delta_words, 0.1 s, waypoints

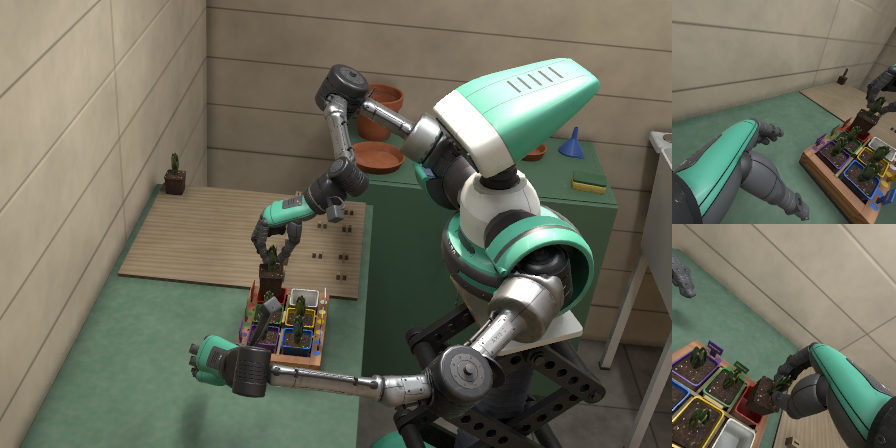R -53 940 1396, -15 99 -1, -99 -15 0, 11, tips 15 33 125, 24 58 126, 6 59 125, -10 43 56, -22 42 51. L -97 981 1134, 28 72 63, 91 0 -41, 96, tips 15 12 123, 21 -106 124, 4 -106 125, -13 -107 122, -28 -104 102. Base. Camera 1964, 4 52 85, 100 -7 0

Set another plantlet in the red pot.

R right 1 down 3 near 1 tipnear 1 cw 4 close 11t503513496i498492497m500496498r500500501l501500501 L down 1 near 1 B500500500
